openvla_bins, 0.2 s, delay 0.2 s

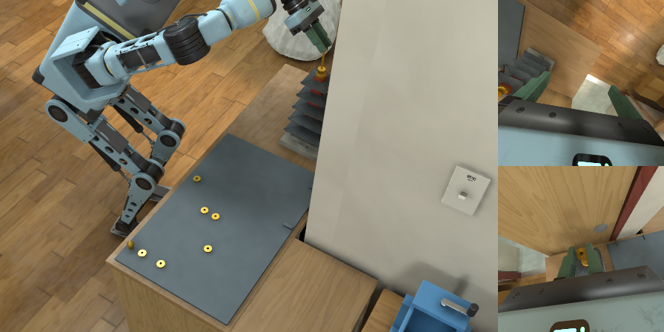R 207 -331 1639, 59 77 25, -56 61 -56, 20. L 151 -520 1805, -2 66 75, 29 -72 64, 110. Base. Camera 2143, 2 -66 -75

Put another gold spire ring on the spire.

128 128 128 128 128 128 27 128 128 128 128 128 128 255 128 128 128
